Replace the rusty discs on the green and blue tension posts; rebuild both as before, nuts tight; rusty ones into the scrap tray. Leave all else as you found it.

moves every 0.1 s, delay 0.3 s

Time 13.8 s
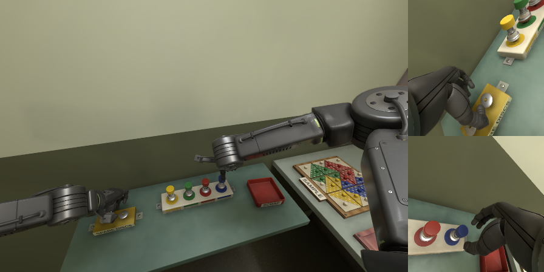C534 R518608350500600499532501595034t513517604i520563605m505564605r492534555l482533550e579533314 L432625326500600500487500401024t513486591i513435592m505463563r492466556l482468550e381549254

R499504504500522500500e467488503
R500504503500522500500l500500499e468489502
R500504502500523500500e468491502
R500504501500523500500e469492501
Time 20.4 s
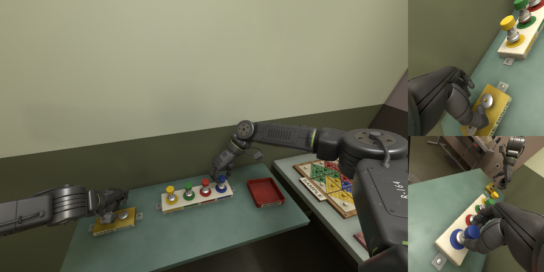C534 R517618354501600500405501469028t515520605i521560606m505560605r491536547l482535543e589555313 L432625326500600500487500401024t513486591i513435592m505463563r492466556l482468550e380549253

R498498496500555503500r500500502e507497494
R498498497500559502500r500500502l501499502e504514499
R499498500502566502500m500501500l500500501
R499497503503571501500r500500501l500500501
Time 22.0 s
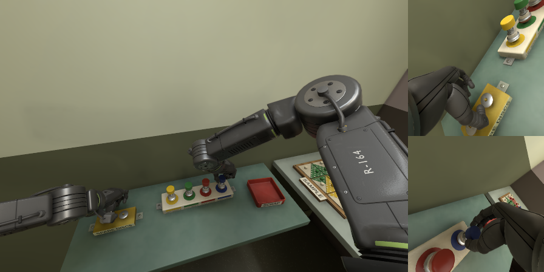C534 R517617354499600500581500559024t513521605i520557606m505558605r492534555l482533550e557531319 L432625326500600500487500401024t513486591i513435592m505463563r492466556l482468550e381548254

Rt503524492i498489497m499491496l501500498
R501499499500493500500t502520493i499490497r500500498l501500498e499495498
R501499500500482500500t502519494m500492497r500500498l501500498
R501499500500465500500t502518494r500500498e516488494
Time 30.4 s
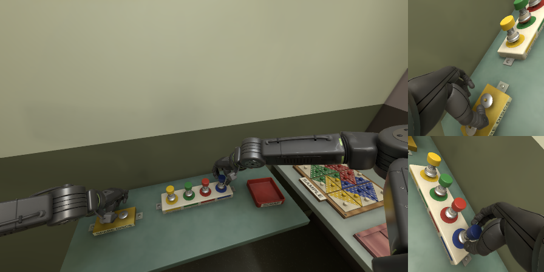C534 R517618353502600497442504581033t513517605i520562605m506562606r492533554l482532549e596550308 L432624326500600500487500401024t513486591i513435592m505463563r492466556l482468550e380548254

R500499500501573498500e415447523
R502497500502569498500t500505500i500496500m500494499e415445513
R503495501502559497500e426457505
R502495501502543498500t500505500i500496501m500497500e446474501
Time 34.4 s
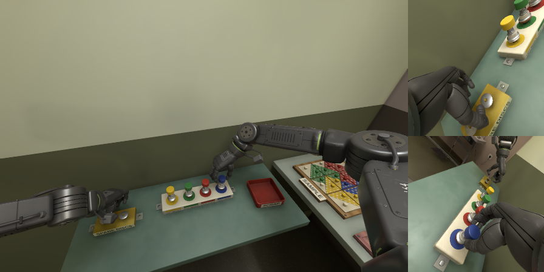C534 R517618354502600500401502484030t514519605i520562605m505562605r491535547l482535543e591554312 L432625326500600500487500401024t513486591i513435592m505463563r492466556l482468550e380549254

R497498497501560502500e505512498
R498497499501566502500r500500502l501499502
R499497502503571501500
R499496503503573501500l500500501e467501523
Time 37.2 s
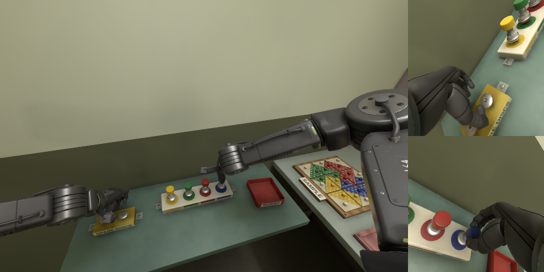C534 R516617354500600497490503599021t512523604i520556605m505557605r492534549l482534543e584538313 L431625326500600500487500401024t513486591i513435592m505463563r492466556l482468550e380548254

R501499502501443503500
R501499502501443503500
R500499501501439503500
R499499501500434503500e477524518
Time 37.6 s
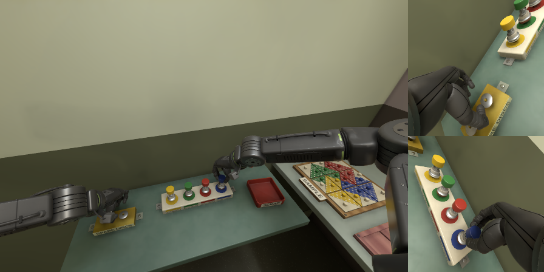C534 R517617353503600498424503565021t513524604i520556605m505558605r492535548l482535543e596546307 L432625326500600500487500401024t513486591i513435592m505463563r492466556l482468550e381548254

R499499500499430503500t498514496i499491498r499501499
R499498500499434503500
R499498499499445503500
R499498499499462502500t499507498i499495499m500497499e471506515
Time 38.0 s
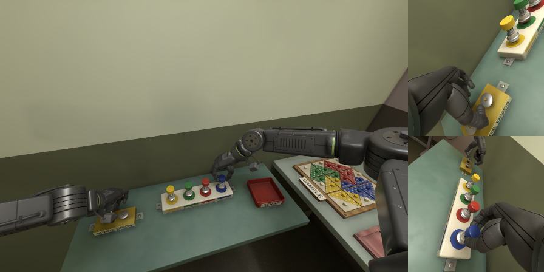C534 R517617354503600500400503504021t515524604i520557605m505557605r492535547l482535543e594552310 L432625326500600500487500401024t513486591i513435592m505463563r492466556l482468550e381548254

R499498499499482501500t501500500i499500500m500499500r501500500
R499499499500499500500t500499500i500501500m500501500
R500499499500512500500t500499500i500502500m500502500
R500499499500527500500t499499500i500502500m500503500
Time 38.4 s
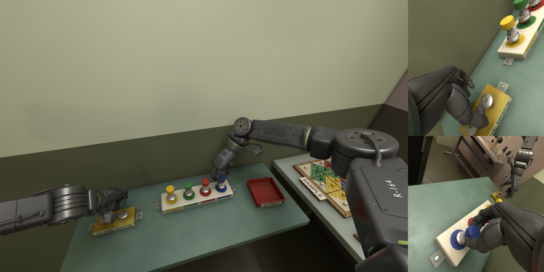C534 R517617354500600500418500443021t515524604i520557605m506558605r491536547l482535543e583556316 L432624326500600500487500401024t513486591i513435592m505463563r492466556l482468550e381548254

R500499499500546500500t500498500i500503500m500503500e530491483
R500499499500560500500t500497500i500503500m500501500
R501499498500567500500t500498500
R500499498500566501500t499498500r500498502l500498502e522471482
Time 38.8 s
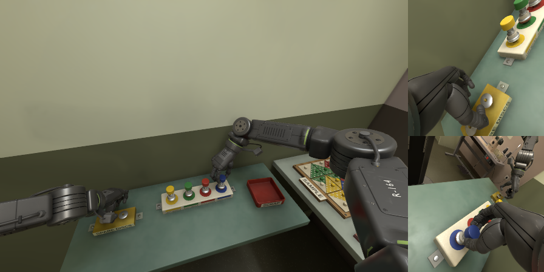C534 R517617354500600500414500449026t515521605i520559606m506560605r492536547l482535543e585556316 L432625326500600500487500401024t513486591i513435592m505463563r492466556l482468550e381548254

R499498497501561502500t498498500m500501500r500498505l500499504e512473488
R498498497500557502500r499499504e507487493
R498498497500558502500r499500502l500500502e505508497
R499498499501564502500r500500502l500500501
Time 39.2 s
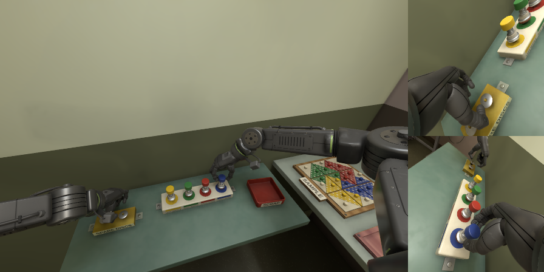C534 R518617354503600500401503517030t515519605i520562606m506561605r492535547l482534543e595550309 L432624326500600500487500401024t513486591i513435592m505463563r492466556l482468550e380548254

R499497502503570501500l500500501
R499496503504573501500t499500500l500500501e471506521
R498497502503574501500r500500502l500500501e454495528
R499498501502574500500r500500503l501499503e440477530
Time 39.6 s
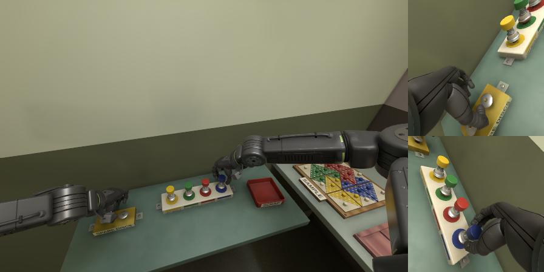C534 R517618353502600497433504574032t513517605i520562606m506562605r492534552l482533547e597549307 L432625326500600500487500401024t513486591i513435592m505463563r492466556l482468550e380548254

R499499500501573499500e423455527
R501497500501573498500t500501500i500498500m500499500e412443519
R502496501502565497500t500505500i500494500m500495500e417449510
R503495501502554497500i500494500e433464503
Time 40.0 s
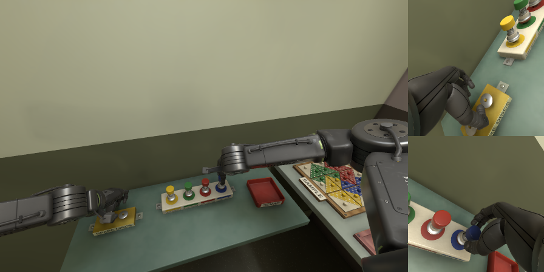C534 R517617354499600498508502600032t513517604i520562606m506562605r492534554l482533548e586548315 L432625326500600500487500401024t513486591i513435592m505463563r492466556l482468550e380548254

R502495500501536498500t500505500i500494500m500495500e455479500
Rt500504500i500496500m500501500
R501498499500508499500t501504499i499497499m500499499
Rt501510497i499495498m499496498r500500498l500500498
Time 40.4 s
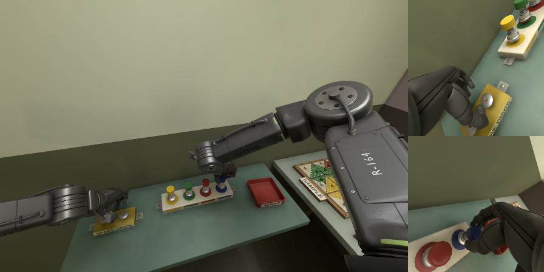C534 R517617354499600499573501568025t513521605i520558606m506559605r492534556l482532550e561532319 L432625326500600500487500401024t513486591i513435592m505463563r492466556l482468550e381548254

Rt502515495i498492497m499493497
Rm500493498r500500497l501500498
R501499499500497500500t501514496i499492498l501500498
R501499499500487500500r500500498e502493497
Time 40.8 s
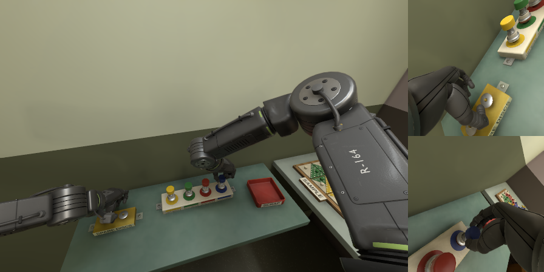C534 R517617354500600500583500555023t513522604i520556606m505558605r492534555l482532550e555530319 L432625326500600500487500401024t513486591i513435592m505463563r492466556l482468550e381548254

R502499499500473500500r500500498l500500498
R502499499500455500500r500500498l500500498
R501499499500441500500e550503492
R501499499500432501500r499500498l500501498e571522490
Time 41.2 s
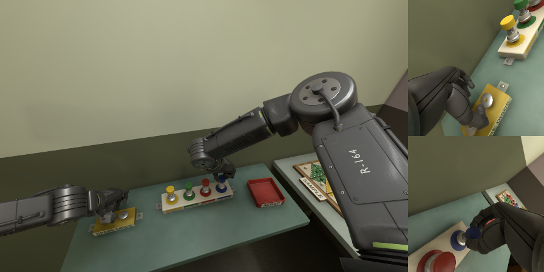C534 R517617354500600500581500558021t513523604i520556605m506557604r492534552l483532547e555529319 L432625326500600500487500401024t513486591i513435592m505463563r492466556l482468550e381548254

R501499499500429501500e584540486
R501499499500428501500r500500498e583550480
R502499499501429501500e573550475
R502499499502430501500e554540476
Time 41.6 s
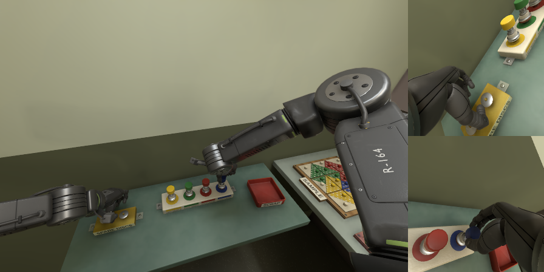C534 R517617354500600499536501593021t513522604i520555605m506556604r492534550l483533545e569529317 L432625326500600500487500401024t513486591i513435592m505463563r492466556l482468550e381548254

R502499499502433502500e535524481
R502499500501437502500r500501499l500501499
R502498501501442502500
R501498502501444502500
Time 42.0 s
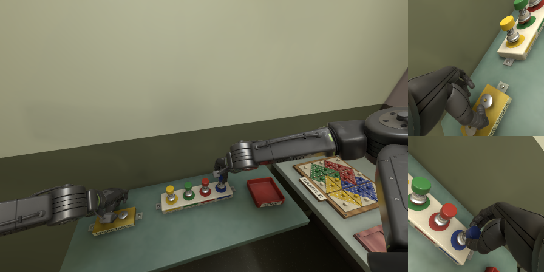C534 R516617354501600498457503590021t513522604i520555605m506557604r492534548l482533544e592543310 L431624326500600500487500401024t513486591i513435592m505463563r492466556l482468550e380548254

R501499502501441503500
R500498501500435503500r499501499l500501500e481524516
R500498500499431503500
R499498500499433503500
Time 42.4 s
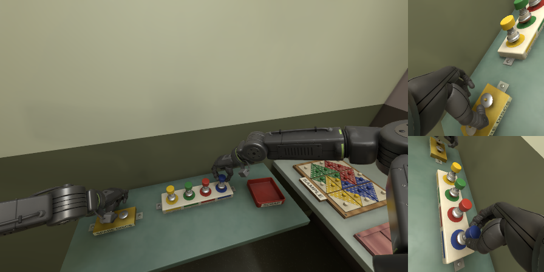C534 R517617354503600499410503543021t514523604i521556605m506557605r492535548l482534543e597547308 L432624326500600500487500401024t513486591i513435592m505463563r492466556l482468550e381548254

R499497500499446503500t498513496i498490497r500501500
R499497499499461503500
R499497499500474501500e479503511
R499496499500483501500
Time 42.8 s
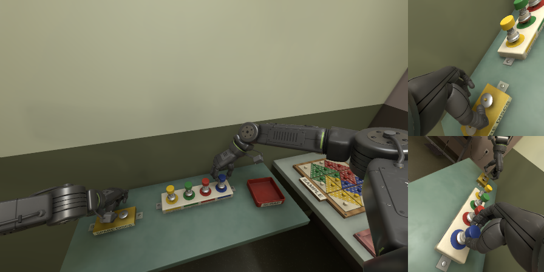C534 R517617354502600500404502472021t514523604i521557606m506557605r491536547l482535543e589554313 L432624326500600500487500401024t513486591i513435592m505463563r492466556l482468550e381548254

R499496499500490500500
hold
hold
R499497500
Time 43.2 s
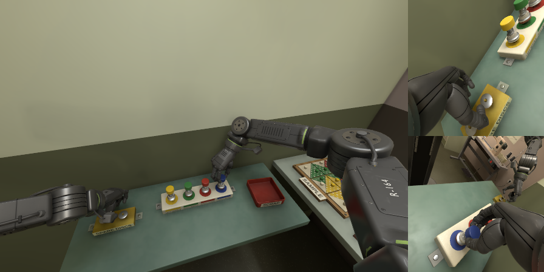C534 R517617354500600500421500439021t514523604i520556605m506557605r491536547l482535543e582557317 L432624326500600500487500401024t513486591i513435592m505463563r492466556l482468550e380548254

hold
hold
R500499499
hold
Rt498513496
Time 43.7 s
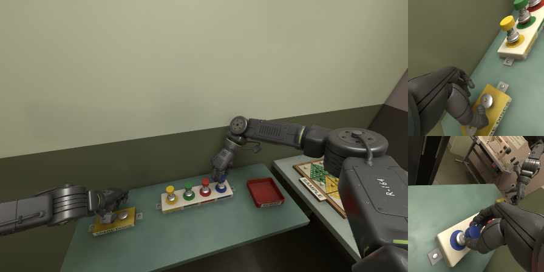C534 R517617354500600500424500435021t514523604i520556605m506557605r491536547l482535543e581557317 L432625326500600500487500401024t513486591i513435592m505463563r492466556l482468550e380548254

hold
hold
R500499499
hold
hold
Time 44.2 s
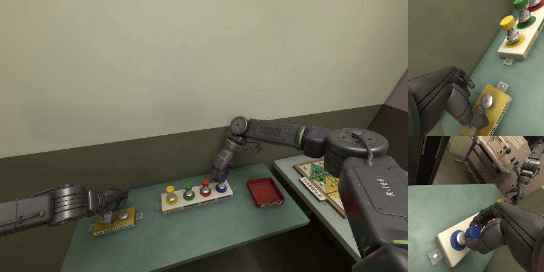C534 R517617354500600500424500435021t513523604i520556605m506557605r491536547l482535543e581557317 L432625326500600500487500401024t513486591i513435592m505463563r492466556l482468550e380548254

hold
R499498500500503500500t499508498i499495499m500496499
R499497500500506500500t500501500i500499500m500499500
R499497500500513500500t500499500i500501500m500501500
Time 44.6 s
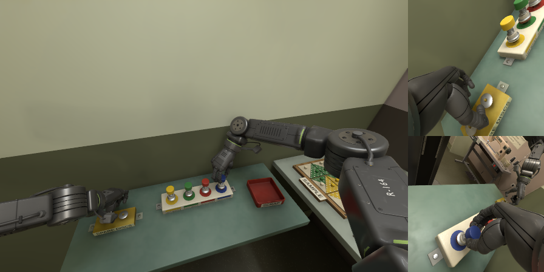C534 R517617354500600500424500436021t512523604i520556605m506557605r491536547l482535543e581557317 L432625326500600500487500401024t513486591i513435592m505463563r492466556l482468550e381548254

R499499500500521500500t500499500i500501500m500501500
R500500500500537500500t500499500i500502500m500502500
R500501499500553500500t500498500i500502500m500503500e534489480 Le501500502
R501500499501564500500t500497500i500503500
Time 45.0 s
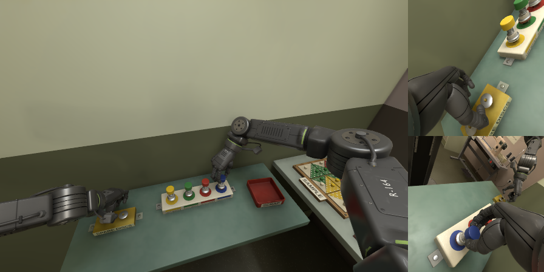C534 R517617354500600500418500443024t512521604i520557606m506558605r491536547l482535543e582557317 L432625326500600500487500401024t513486591i513435592m505463563r492466556l482468550e381548254

R501499498501567500500
R500498498501564501500
R498498497500559502500e512481489
R497498496500557503500e509499493
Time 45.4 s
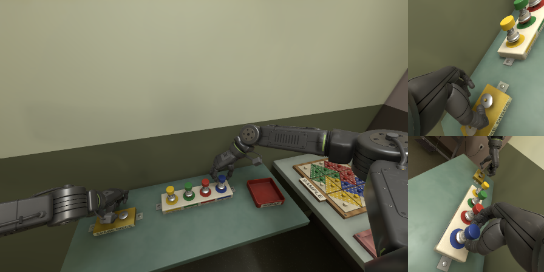C534 R517618354502600500400502498030t512519604i521561606m506561605r491536547l482535543e592554311 L432625326500600500487500401024t513486591i513435592m505463563r492466556l482468550e380549254

R498498497501561502500i500501500r500498502l500498502e501513500
R499497500502567502500r500499503l500499502
R499497503503572501500t500499500r500498506l500498505e479509517
R499497503503574501500i499500500e464498525
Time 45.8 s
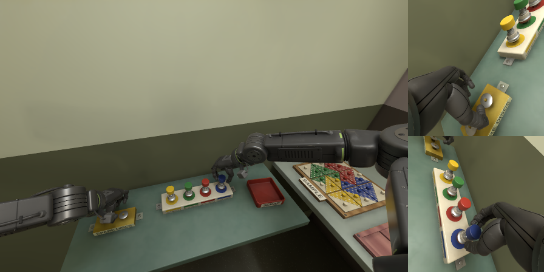C534 R517618353502600498421503561031t512518604i521561606m506561605r491536547l482535543e597548307 L432625326500600500487500401024t513486591i513435592m505463563r492466556l482468550e381548254

R498497501503574500500l501499503e447480530
R499498500502573499500r500500502e430463530
R500498500502573498500l501500501e415446524
R502497501501570498500t500504500i500495500m499496500r500500502l500500502e413443514
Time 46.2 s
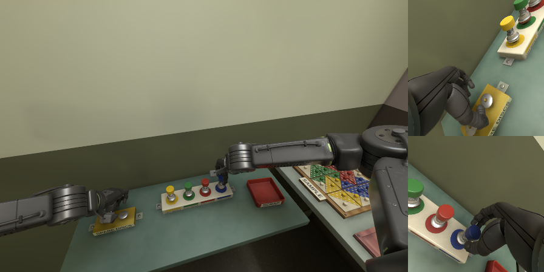C534 R517617354500600498488502599032t512517604i520562606m506562605r492534553l482533548e592551311 L432625326500600500487500401024t513486591i513435592m505463563r492466556l482468550e380548254

R503496501502560497500t500505500i500494500m499495500e424455506
R503495501502545498500i500494500m500495500e444471501
R502496500501527498500t500504500i500496500m500495500e466484499
Rt501501500m500499500
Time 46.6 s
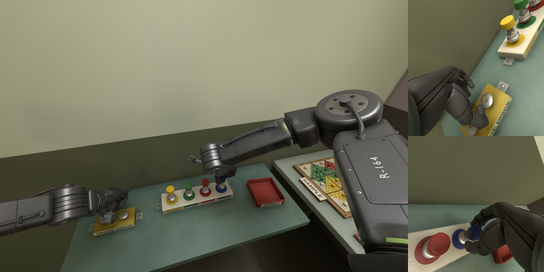C534 R517618354498600499562502578028t512519604i520559606m505560605r492534555l482533550e569537319 L432625326500600500487500401024t513486591i513435592m505463563r492466556l482468550e381548254

Rt501507499i500496499m500497499r500500499l500500499
Rt502513497i499494498m500495498r500500497l501500498
R501499499500501500500t502515496i499493498m500493497
Ri499493498l501500498
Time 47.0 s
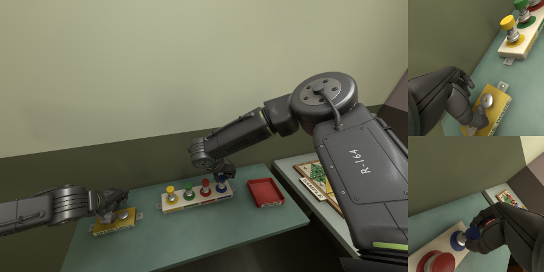C534 R517617354500600500583500556024t512520605i520556606m505557606r492534556l482533550e556530319 L432625326500600500487500401024t513486591i513435592m505463563r492466556l482468550e381548254

Rt502516495i499491497m499492497r500500498l501500498
Rr500500498
R501499499500492500500t502515496r500500498l500500498e500495498
R501499499500480500500
R501498499500463500500i498492498r500500498l500500498e517488493
R501499499500447500500e537496493
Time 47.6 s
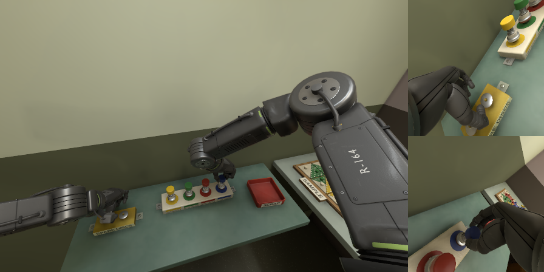C534 R517617354500600500584500555021t512522604i520555605m505556605r492534552l483533547e555530319 L432625326500600500487500401024t513486591i513435592m505463563r492466556l482468550e381548254

R500499499500436500500t501516496r500500498l500501498e561512492
R500499498500431501500e579532489
R500499498500429501500e585546483
R501499499501428501500t500516496m501493498r500501499l500501499e579552477
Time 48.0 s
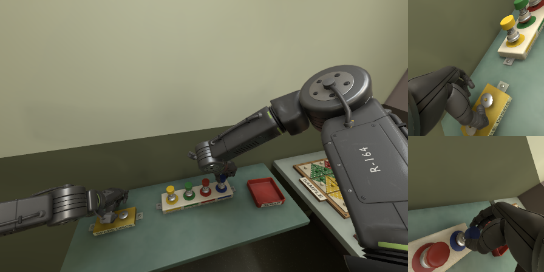C534 R517617354500600500560500580021t513521604i520554605m504555605r492533550l482533545e560527317 L432625326500600500487500401024t513486591i513435592m505463563r492466556l482468550e381548254

R502499499501429501500e564549475
R502499499501431501500e545533478
R502499500501435502500
R502499500502440502500t501514496r499501499l500501500
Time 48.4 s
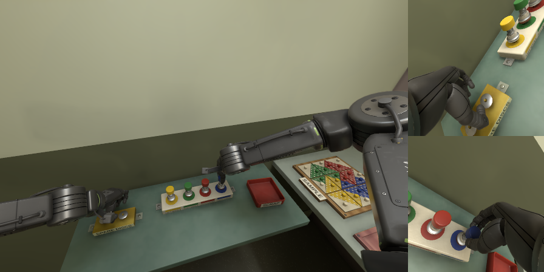C534 R516617354500600498486502599021t512522604i520555606m505556605r492534548l482534543e585538313 L431625326500600500487500401024t513486591i513435592m505463563r492466556l482468550e380548254

R502499501502444503500
R501499501501443502500
R500499501500438502500
R500499501499433502500e475523519
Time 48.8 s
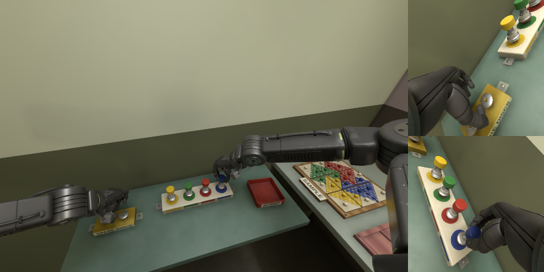C534 R517617353502600498422503563021t512523605i520555606m506557606r492535548l482535543e597546307 L432625326500600500487500401024t513486591i513435592m505463563r492466556l482468550e381548254

R500499500499430503500
R499498499499439503500
R499497499499453503500
R500497499499468502500
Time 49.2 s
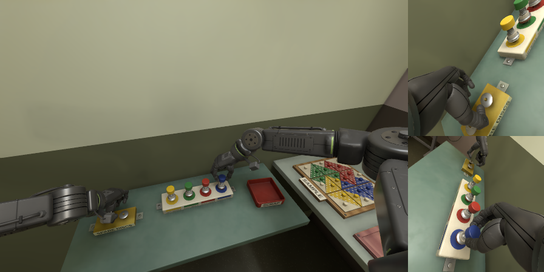C534 R517617354503600500400503500021t514523604i520556606m506557606r491535547l482535543e594552311 L432625326500600500487500401024t513486591i513435592m505463563r492466556l482468550e381548254

R500496499499478501500
R500497499499487500500e486500508
hold
Rt498514495i499490497r500501500
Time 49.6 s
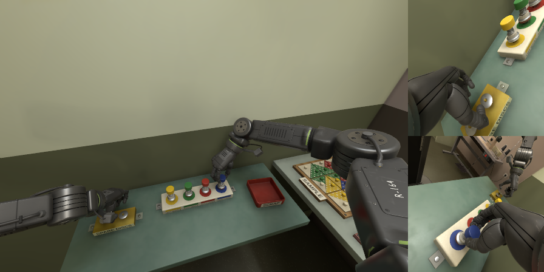C534 R517617354500600500417500445021t514523604i520556606m506557606r491535547l482535543e584556316 L432625326500600500487500401024t513486591i513435592m505463563r492466556l482468550e381548254

hold
hold
R500499499
hold
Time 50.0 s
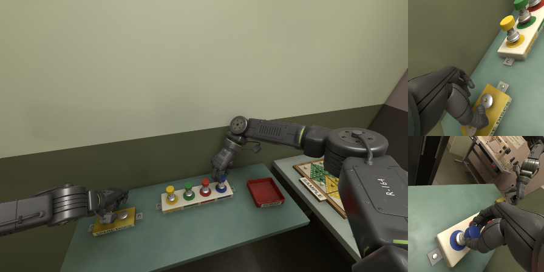C534 R517617354500600500424500436021t513523604i520556606m506557606r491535547l482535543e581557317 L432625326500600500487500401024t513486591i513435592m505463563r492466556l482468550e381548253

hold
hold
R500499499
hold
hold
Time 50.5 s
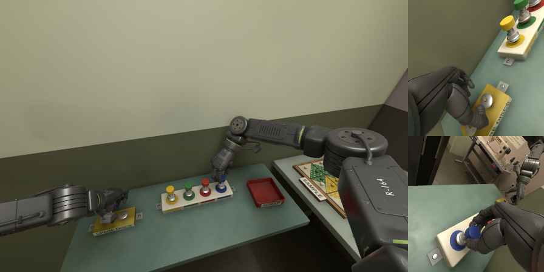C534 R517617354500600499424500436021t512523604i521555606m506557606r491536547l482535543e581557317 L432625326500600500487500401024t513486591i513435592m505463563r492466556l482468550e380548254

R500499499
Rt501513497i499492498
R500498499500502500500t500505499i499497499m500497499
R500497500500505500500t500499500i500501500m500501500
R500497500501511500500
R500499500501518500500t500499500i500502500m500502500
R500500499501534500500t500498500i500502500m500502500
R501501499500551500500t500496500i500505500m500505500e533491481
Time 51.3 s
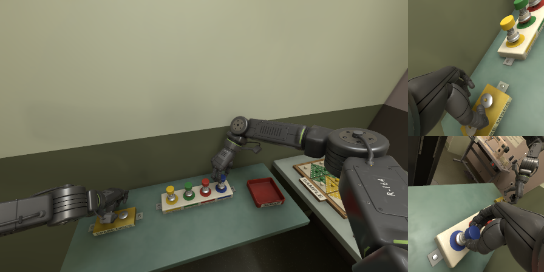C534 R517617354500600499421500438024t512521604i521557606m506558606r491536547l482535543e581557317 L432625326500600500487500401024t513486591i513435592m505463563r492466556l482468550e381548254

R501500499500562500500i499505500r500499504l500500502
R501499499500567501500i499503499m500502499r500499503l500498504
R500498498501565501500t501499500r500498506l501498505e520471483
R499498497501560502500r500499504l500499503e511477489
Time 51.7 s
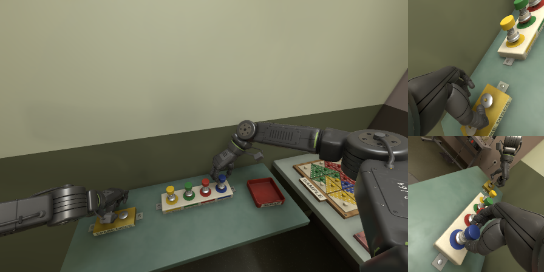C534 R517617354502600500403502475030t512518604i521561606m506561606r491536547l482535543e588556313 L432625326500600500487500401024t513486591i513435592m505463563r492466556l482468550e381548254

R498498496500557502500r500499504e506489494
R497498497500558502500i500499500l500500501e502501499
R498498499501562502500
R499497502503567501500l501500501e482505514
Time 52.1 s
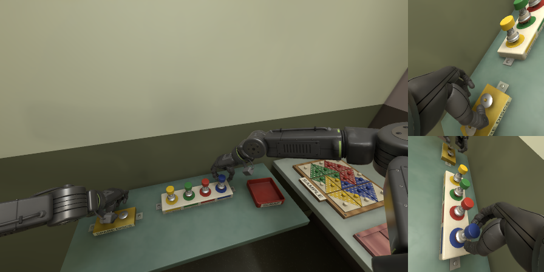C534 R518617354503600500411502545033t513517604i520562605m506562605r491534553l482533548e596548308 L432625326500600500487500401024t513486591i513435592m505463563r492466556l482468550e381548254

R499496503503570501500
R498497502503572500500e453493528
R499498500502573500500l500500501e439477529
R499499499501573499500e423459526
